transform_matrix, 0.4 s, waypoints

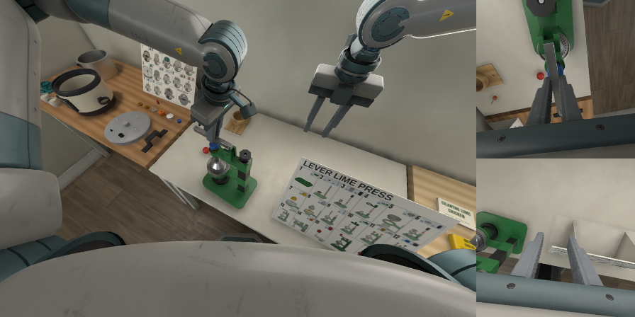R 456 -215 352, 0 0 -100, -37 -93 0, 42. L 445 93 320, 12 21 -97, -86 51 0, 13. Base. Camera 125 2 702, 53 2 -85, 4 -100 0
right matrix: 0.931 -0.365 0.002 0.456 -0.365 -0.931 0.001 -0.215 0.001 -0.002 -1.000 0.352; gripper: 0.042
left matrix: -0.499 -0.858 0.120 0.445 -0.833 0.513 0.207 0.093 -0.239 0.003 -0.971 0.320; gripper: 0.013
base: 0.000 0.000 0.000

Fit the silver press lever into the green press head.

right matrix: 0.931 -0.365 0.002 0.456 -0.365 -0.931 0.000 -0.215 0.002 -0.001 -1.000 0.352
left matrix: -0.497 -0.859 0.122 0.445 -0.833 0.512 0.208 0.092 -0.241 0.002 -0.971 0.312; gripper: 0.000
